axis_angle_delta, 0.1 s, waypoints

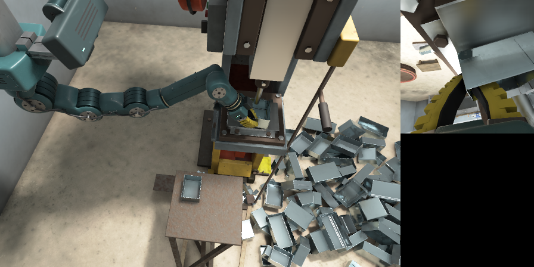R 706 83 318, 64 0 -77, 0 100 0, 0. Camera 557 -499 1109, -5 54 -84, 99 10 1

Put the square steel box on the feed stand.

position: -0.3 -7.1 1.0; rotation: 0.44 -0.69 -0.58 0.1; gripper: 0.0
